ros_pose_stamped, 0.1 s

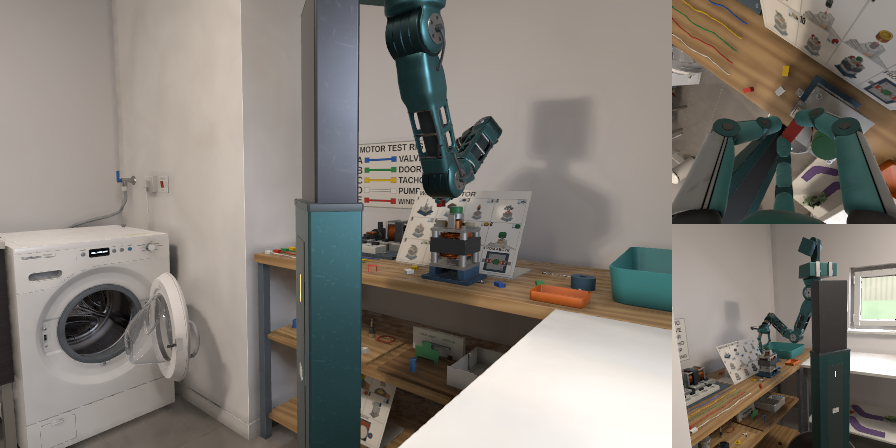R 295 315 247, -21 27 -94, 57 -75 -34, 22, tips 0 -12 148, 21 12 152, -20 11 152. Base. Camera -283 -900 296, 20 97 -10, 98 -20 0
pose: {position: {x: 0.2952, y: 0.3146, z: 0.2468}, orientation: {x: -0.933, y: -0.317, z: 0.056, w: 0.163}}
gripper: {position: 0.0224}
thumb: {thumb_x: 0.0000, thumb_y: -0.0121, thumb_z: 0.1479}
index: {index_x: 0.0205, index_y: 0.0119, index_z: 0.1518}
middle: {middle_x: -0.0196, middle_y: 0.0113, middle_z: 0.1517}
base: {forward: 0.0000, left: 0.0000, turn_left: 0.000}

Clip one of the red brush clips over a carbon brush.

pose: {position: {x: 0.2946, y: 0.3140, z: 0.2307}, orientation: {x: -0.933, y: -0.315, z: 0.055, w: 0.163}}
gripper: {position: 0.0067}
thumb: {thumb_x: 0.0000, thumb_y: -0.0117, thumb_z: 0.1478}
index: {index_x: 0.0056, index_y: 0.0034, index_z: 0.1443}
middle: {middle_x: -0.0047, middle_y: 0.0029, middle_z: 0.1443}
base: {forward: 0.0000, left: 0.0000, turn_left: 0.001}
